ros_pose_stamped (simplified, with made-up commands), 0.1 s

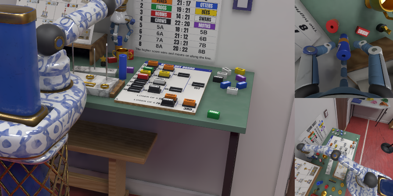R 712 -38 95, 2 4 -100, -51 86 2, 54, tips 0 -33 146, 31 18 148, -31 18 148. Base. Camera -1264 -698 764, 88 22 -43, 26 -96 4
pose: {position: {x: 0.7116, y: -0.0383, z: 0.0950}, orientation: {x: -0.263, y: 0.965, z: 0.015, w: 0.013}}
gripper: {position: 0.0537}
thumb: {thumb_x: 0.0000, thumb_y: -0.0331, thumb_z: 0.1460}
index: {index_x: 0.0309, index_y: 0.0181, index_z: 0.1485}
middle: {middle_x: -0.0308, middle_y: 0.0180, middle_z: 0.1484}
base: {forward: 0.0000, left: 0.0000, turn_left: 0.000}

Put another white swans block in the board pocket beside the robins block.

gripper: {position: 0.0552}
thumb: {thumb_x: 0.0000, thumb_y: -0.0336, thumb_z: 0.1465}
index: {index_x: 0.0312, index_y: 0.0182, index_z: 0.1473}
middle: {middle_x: -0.0311, middle_y: 0.0180, middle_z: 0.1472}
base: {forward: 0.0001, left: 0.0000, turn_left: 0.000}
